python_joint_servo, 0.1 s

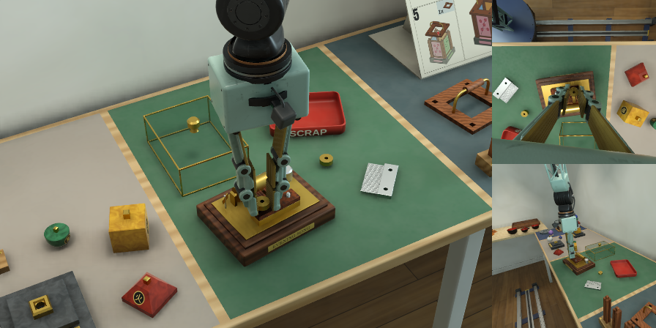R joints 36 43 113 0 24 -119, 600 -418 85, 0 0 -100, 99 -13 0, 22. Torso joints 164. Camera 942 328 862, -30 -69 -66, -91 42 -4
arm.servo_j([0.633, 0.753, 1.975, 0.003, 0.414, -2.079])
arm.gripper.move(0.022)
torso.move(0.164)

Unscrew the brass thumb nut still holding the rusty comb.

arm.servo_j([0.633, 0.753, 1.974, 0.003, 0.416, -2.394])
arm.gripper.move(0.000)
